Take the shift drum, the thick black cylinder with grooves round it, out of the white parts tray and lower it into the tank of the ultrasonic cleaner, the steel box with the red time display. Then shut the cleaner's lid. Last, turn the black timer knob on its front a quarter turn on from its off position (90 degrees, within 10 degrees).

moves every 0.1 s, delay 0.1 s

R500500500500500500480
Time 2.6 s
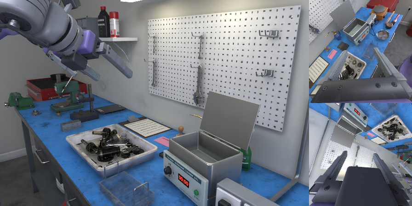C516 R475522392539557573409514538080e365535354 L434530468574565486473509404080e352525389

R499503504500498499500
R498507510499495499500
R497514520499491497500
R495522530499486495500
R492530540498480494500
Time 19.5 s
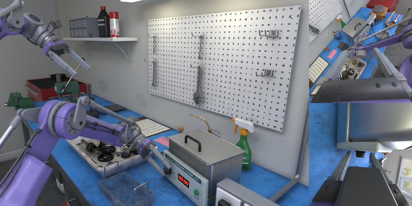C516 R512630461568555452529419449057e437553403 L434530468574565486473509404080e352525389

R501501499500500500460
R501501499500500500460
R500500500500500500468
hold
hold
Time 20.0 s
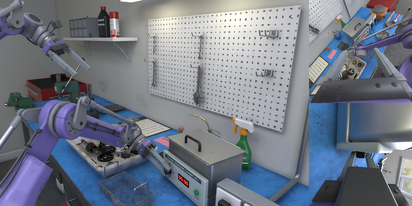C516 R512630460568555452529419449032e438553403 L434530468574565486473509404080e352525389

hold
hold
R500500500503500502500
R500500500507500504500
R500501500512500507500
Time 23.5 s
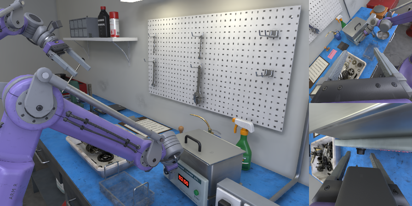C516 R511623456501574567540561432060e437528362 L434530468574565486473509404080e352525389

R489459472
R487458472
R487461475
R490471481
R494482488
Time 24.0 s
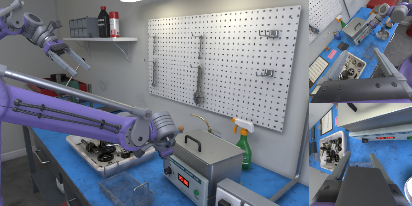C516 R504602442501575567540561432060e420522350 L434530468574565486473509404080e352525389

R498492495
hold
R500500501
hold
hold
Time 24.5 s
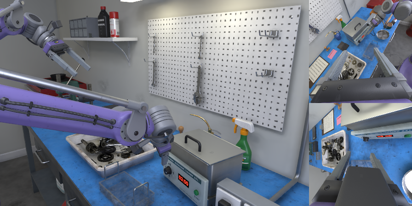C516 R504600441501574567540561432060e418522349 L434530468574565486473509404080e352525389

R500500500
hold
hold
hold
hold
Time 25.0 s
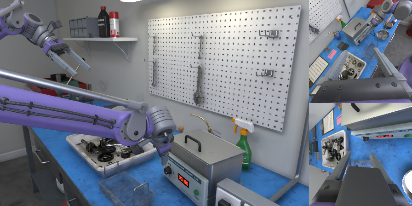C516 R504600441501574567540561432060e418522349 L434530468574565486473509404080e352525389

hold
hold
hold
hold
hold
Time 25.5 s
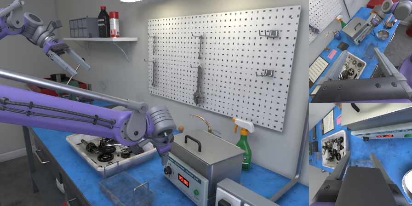C516 R504600441501574567540561432060e418522349 L434530468574565486473509404080e352525389

hold
hold
hold
hold
hold
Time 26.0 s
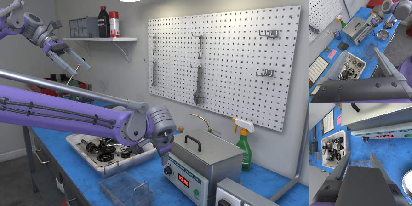C516 R504600441501574567540561432060e418522349 L434530468574565486473509404080e352525389

done
